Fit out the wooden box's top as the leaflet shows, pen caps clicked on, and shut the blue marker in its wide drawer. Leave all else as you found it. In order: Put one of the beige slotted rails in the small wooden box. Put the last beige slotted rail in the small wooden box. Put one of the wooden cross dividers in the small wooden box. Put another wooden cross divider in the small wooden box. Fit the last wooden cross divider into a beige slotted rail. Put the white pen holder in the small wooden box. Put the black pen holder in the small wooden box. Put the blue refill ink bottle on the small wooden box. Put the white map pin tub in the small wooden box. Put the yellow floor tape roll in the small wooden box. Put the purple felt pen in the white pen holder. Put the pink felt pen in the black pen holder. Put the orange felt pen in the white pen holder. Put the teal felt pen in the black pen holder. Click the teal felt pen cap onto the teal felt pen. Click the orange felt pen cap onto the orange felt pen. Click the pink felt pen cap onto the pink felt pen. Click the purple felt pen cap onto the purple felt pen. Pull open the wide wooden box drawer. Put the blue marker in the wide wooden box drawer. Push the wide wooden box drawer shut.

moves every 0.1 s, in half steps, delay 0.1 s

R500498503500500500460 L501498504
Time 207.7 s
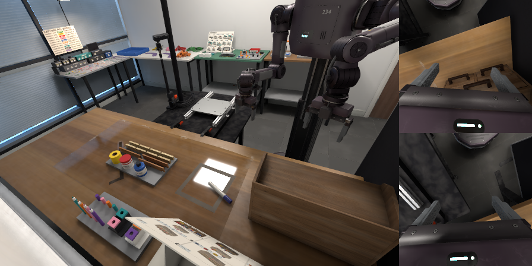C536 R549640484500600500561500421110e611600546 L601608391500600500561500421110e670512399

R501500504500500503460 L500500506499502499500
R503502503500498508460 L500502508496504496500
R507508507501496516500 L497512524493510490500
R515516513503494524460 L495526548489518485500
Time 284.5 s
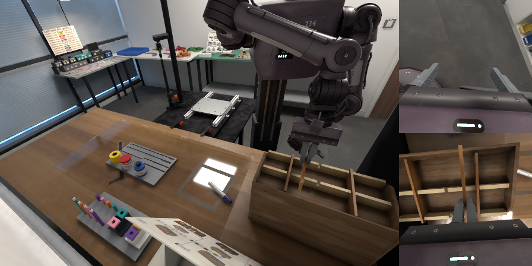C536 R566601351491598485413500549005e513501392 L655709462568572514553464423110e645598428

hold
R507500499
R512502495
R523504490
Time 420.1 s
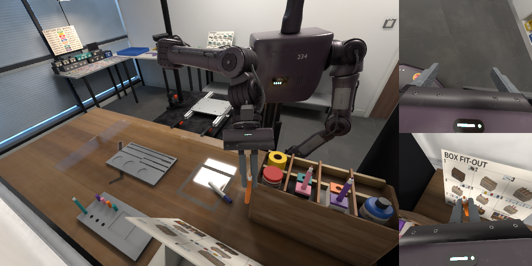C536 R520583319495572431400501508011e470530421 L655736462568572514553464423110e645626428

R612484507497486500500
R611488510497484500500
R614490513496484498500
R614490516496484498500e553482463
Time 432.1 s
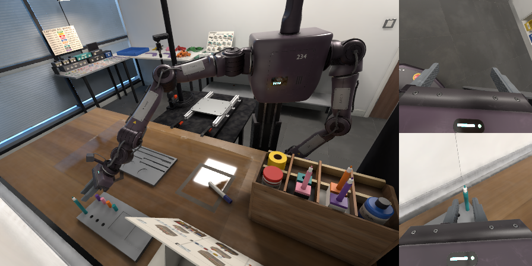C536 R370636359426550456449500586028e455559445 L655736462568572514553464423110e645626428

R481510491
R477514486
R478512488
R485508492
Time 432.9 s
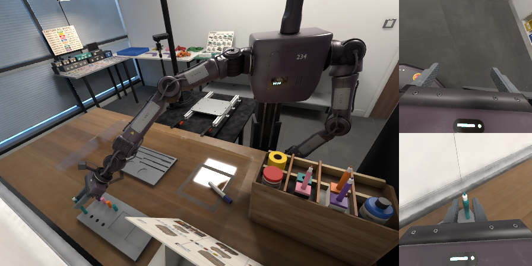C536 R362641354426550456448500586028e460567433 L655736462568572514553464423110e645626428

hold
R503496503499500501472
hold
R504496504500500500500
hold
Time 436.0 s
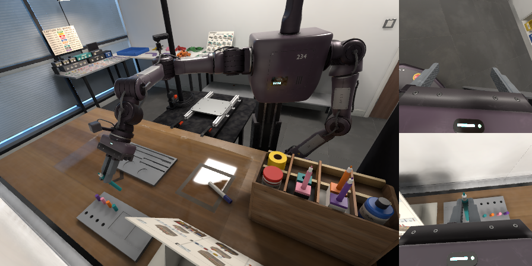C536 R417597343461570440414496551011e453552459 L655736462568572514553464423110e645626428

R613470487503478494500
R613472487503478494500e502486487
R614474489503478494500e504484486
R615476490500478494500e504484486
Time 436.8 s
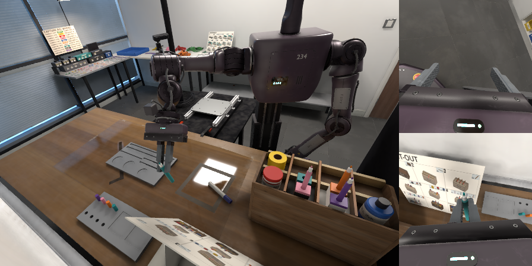C536 R466586338488573433402501518011e454547455 L655736462568572514553464423110e645626428

R614482494497478497500
R615482496497478497500
R615482496494478497500
R616484497494478497500e507478472
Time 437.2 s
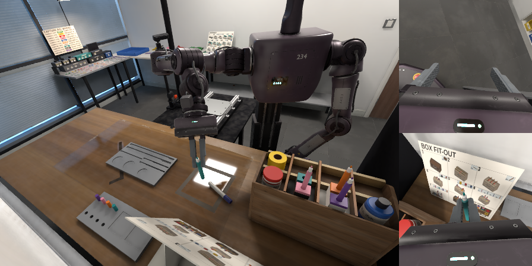C536 R491583337501572430400503502011e455544450 L655736462568572514553464423110e645626428

R615486499494478497500e512474465
R615486502492478497500e515478463
R615488502490478498500e515482463
R615488502490478498500e518482457
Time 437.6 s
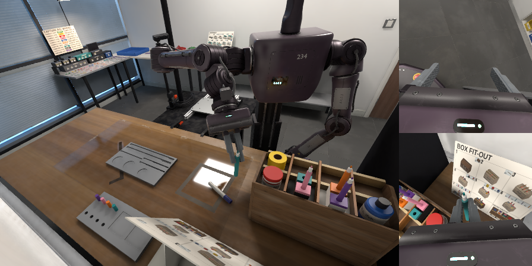C536 R516580336514568428401505485011e457539443 L655736462568572514553464423110e645626428

R616490503490478498500e519480456
R616492503489478497500
R616496506486478496500
R614496507485478498500
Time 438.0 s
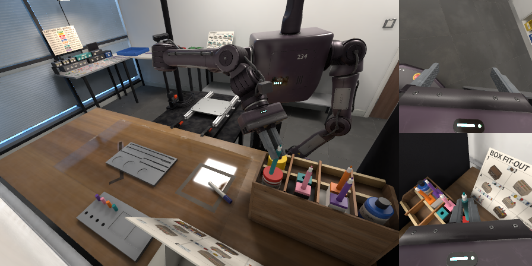C536 R541578336528562426405505468011e461535433 L655736462568572514553464423110e645626428

R604498511485476498500
R586502511485476498500e517500471
R552504510486482499500e506506486
R522502507490490498500
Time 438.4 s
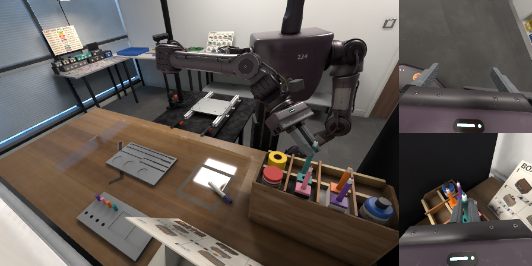C536 R562579338541553426412501452011e466534424 L655736462568572514553464423110e645626428

hold
R500500503497498500500
hold
hold
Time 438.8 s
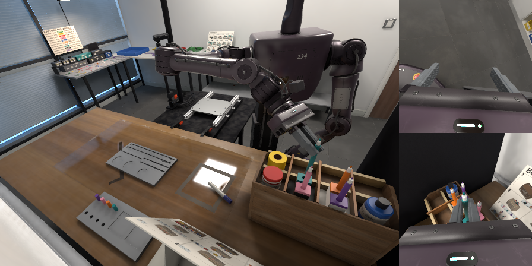C536 R563579338544550425414500450011e466536424 L655736462568572514553464423110e645626428

hold
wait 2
R500500503
hold
hold
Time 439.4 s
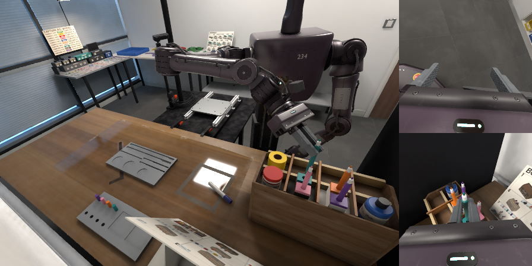C536 R563580338544550425414500450011e466536424 L655736462568572514553464423110e645626428

hold
R500500503497500494500
R497502506495500488500
R491504508490500482500
R487506509486498475500
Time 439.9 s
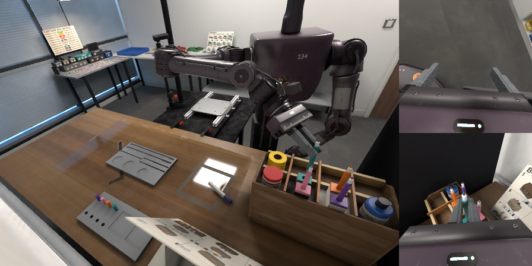C536 R563580338546547424414503450011e464539426 L655736462568572514553464423110e645626428

R490512509487498480500
R493516507493500490500
R500510503
R504504502499500499500
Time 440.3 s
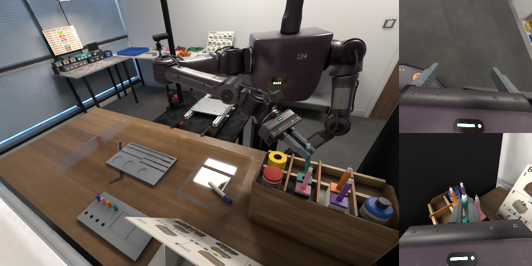C536 R560583340551534421415510449011e459547433 L655736462568572514553464423110e645626428

hold
hold
hold
hold
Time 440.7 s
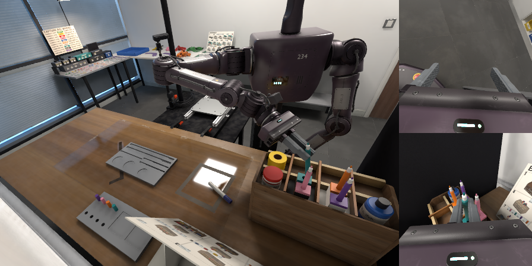C536 R560584340552533421415511449011e459547433 L655736462568572514553464423110e645626428

R501500501
R503504503
R501506504
R498504504
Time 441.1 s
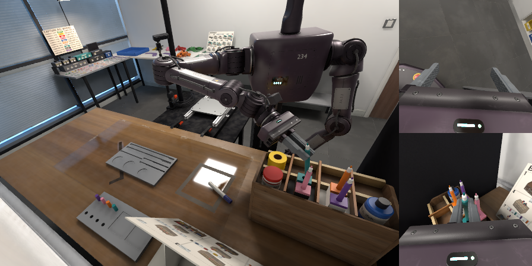C536 R560584340552533421415511449011e459548433 L655736462568572514553464423110e645626428

R497502506
R495502507
R498502504501500504500
R506502500504500507500
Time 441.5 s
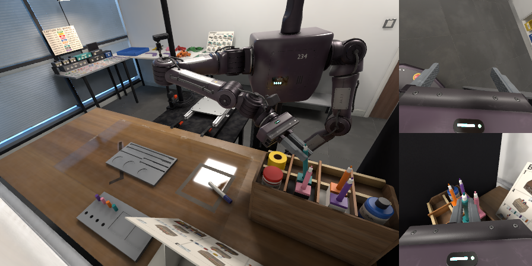C536 R559585340552533421415511449011e458548434 L655736462568572514553464423110e645626428

R510500496507500510500
R512502495506500513500
R513502496505500512500
R511502498507500510500
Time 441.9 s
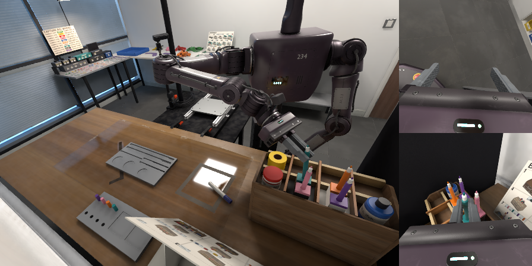C536 R561586340549540423414507449011e460546430 L655736462568572514553464423110e645626428

R510502499507500510500
R510502499507500510500
R509504498505500512500e518478475
R509504498e515482481
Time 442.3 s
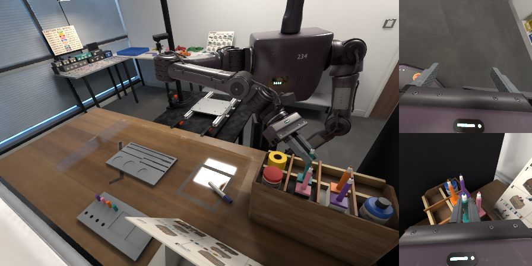C536 R563587339546547425414502449011e463542425 L655736462568572514553464423110e645626428

R506508500503502503500
R503508503
R500510503500500500500
R500510503
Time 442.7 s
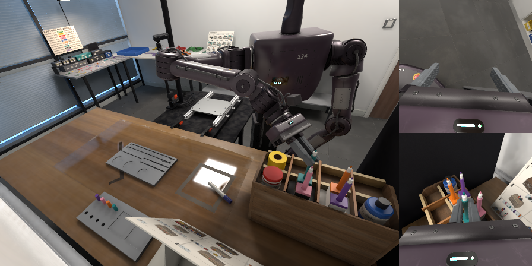C536 R563588338543550425414500450011e466540423 L655736462568572514553464423110e645626428

R501510501
R503510503
R503510503
R503510503
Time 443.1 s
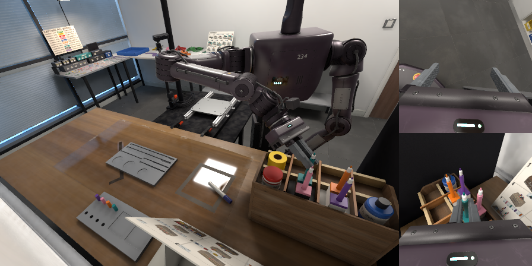C536 R563591338544550425414500449011e465541422 L655736462568572514553464423110e645626428

R500508503
R500508503
R501508501
hold
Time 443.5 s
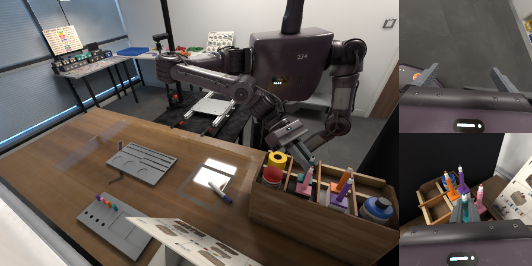C536 R563593338544550426414500449011e465542422 L655736462568572514553464423110e645626428

R503500503
hold
hold
R501498501500500500513
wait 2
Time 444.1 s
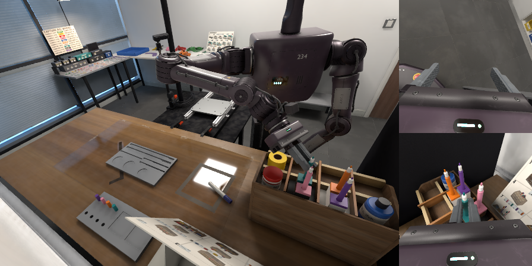C536 R563594338544550425414500449011e465543422 L655736462568572514553464423110e645626428

hold
hold
hold
R500496506
R495490515
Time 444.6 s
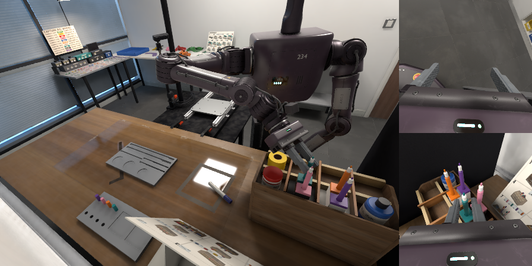C536 R563594338544550425414500449024e465543422 L655736462568572514553464423110e645626428

R486482529
R471472548503502500500
R449474551508508500503
R422498533516514499500
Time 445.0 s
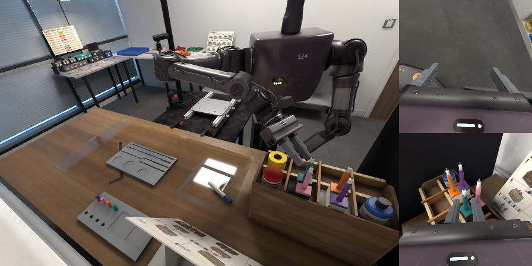C536 R559590344543551426413501450024e462542429 L655736462568572514553464423110e645626428

R404522514520518498500
R398534500520518498500
R397538496518516500500
R398540498517516501500
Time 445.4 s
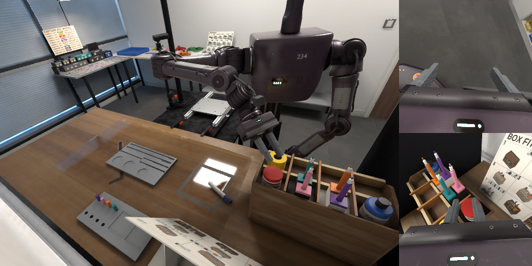C536 R540593348535560428408508461027e456546444 L655736462568572514553464423110e645626428

R402540499514516501500
R402538499513516502500
R401536501513518502500
R399536502513518502500
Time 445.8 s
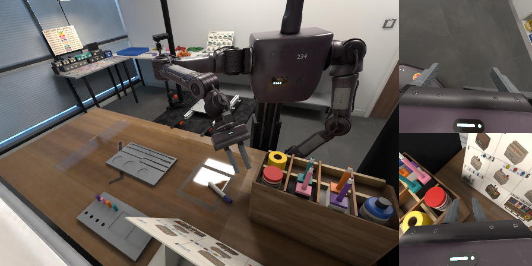C536 R517602347527568432404511474027e454551454 L655736462568572514553464423110e645626428

R401536503511516501500
R402536505511516501500
R401534506510516502500
R399532508510516502500
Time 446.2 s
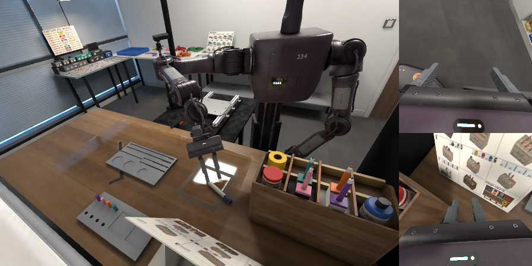C536 R494611347518574435402513487027e453554461 L655736462568572514553464423110e645626428

R399532510510518502500
R400532512508518503500
R400530512508516503500
R400530515508518503500
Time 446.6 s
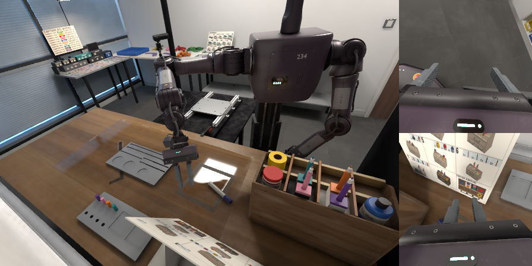C536 R471619349509579439401512501027e453555465 L655736462568572514553464423110e645626428

R399530516508518503500
R399530519508518503500
R401528519506518503500
R400528520506518503500
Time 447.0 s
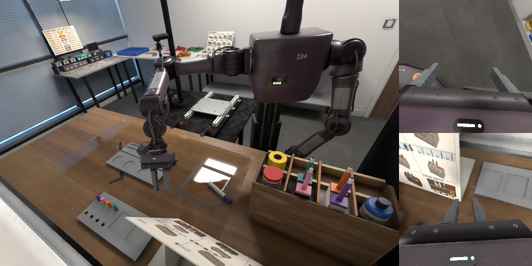C536 R448626352500583444402510515027e453555465 L655736462568572514553464423110e645626428

R398526522506518503500
R401526522507518505500
R403528523505518506500
R401530522504520504500e500492467 Le500500500
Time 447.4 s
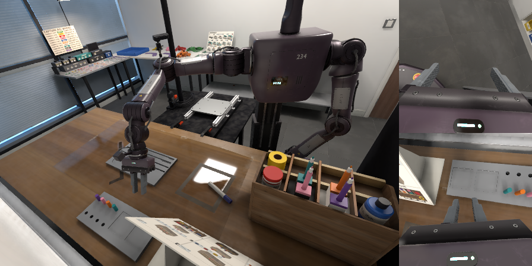C536 R425633356491585449404507528027e453555462 L655736462568572514553464423110e645626428

R405532524504520504500
R404530516504522507500
R427534515505518506500
R459526505503514503500
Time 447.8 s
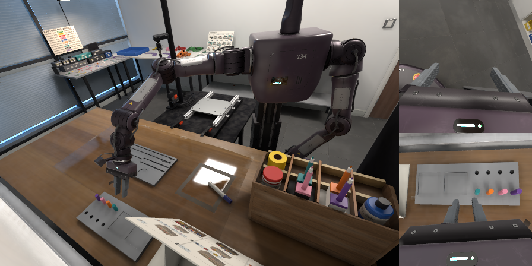C536 R404640360481586454409502542027e454554454 L655736462568572514553464423110e645626428

R482518500500510503500
R497508500500504503500
hold
R503496503
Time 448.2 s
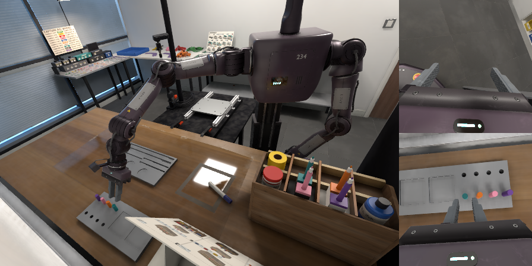C536 R397645360476587456413500549027e454555449 L655736462568572514553464423110e645626428

hold
hold
hold
R504496502
hold
